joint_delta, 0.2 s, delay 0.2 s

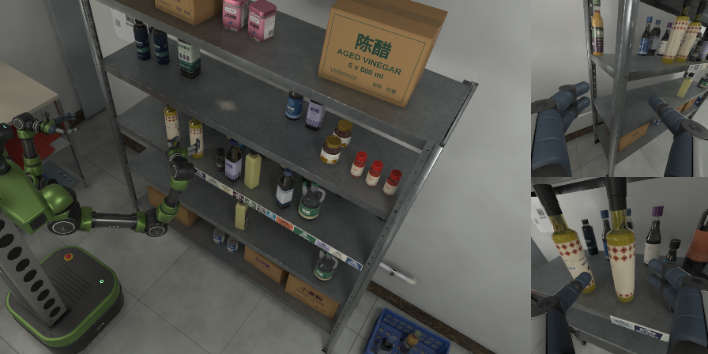R joints 42 61 101 98 -102 79, 633 -409 1131, 92 32 -21, 33 -95 0, 79, tips 0 -49 145, 12 48 147, -12 48 147. L joints 35 24 137 105 -99 75, 507 232 977, 84 -53 -9, -53 -85 0, 82, tips 0 50 145, 12 -49 147, -12 -49 146. Torso joints 272. Base. Camera -385 -1367 2442, 59 31 -74, 54 -84 8

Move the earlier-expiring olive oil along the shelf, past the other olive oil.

R454516444437519456501t500500500i500500500m500500500 L500500500500500500499t500500500i500500500m500499500 B500500500
